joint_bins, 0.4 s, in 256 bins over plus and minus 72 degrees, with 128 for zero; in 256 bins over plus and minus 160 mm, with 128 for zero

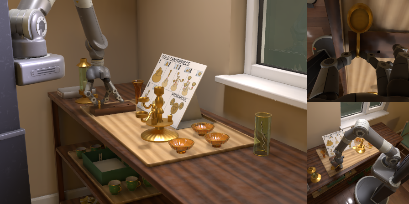R joints -28 49 -6 108 4 27 28, 524 203 853, 0 0 -100, 94 -35 0, 9, tips 0 -18 174, 30 105 171, 0 15 176, -30 104 173. Torso joints 865. Base. Camera -715 -1387 1374, 69 68 -26, 70 -71 -1

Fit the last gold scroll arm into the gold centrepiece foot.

127 118 126 131 125 136 127 0 128 128 128 128 123 130 128 128 128 128 128 128 128 128 128 128
